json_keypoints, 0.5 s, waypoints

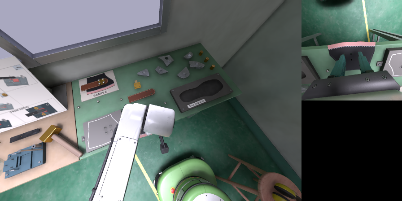R 564 133 57, 11 1 -99, -11 99 0, 40. Base. Head -22 67. Camera 496 173 552, 36 -15 -92, -38 -93 0
{"arm": {"points": [550.8, 131.2, 176.6, 567.2, 103.3, 57.2, 560.5, 162.7, 57.4]}, "base": [0.0, 0.0, 0.000], "head": [-0.385, 1.169]}

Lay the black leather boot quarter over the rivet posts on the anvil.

{"arm": {"points": [541.4, 131.1, 177.1, 561.4, 103.2, 58.3, 554.6, 162.6, 58.3]}, "base": [0.0, -0.1, 0.000], "head": [-0.384, 1.168]}
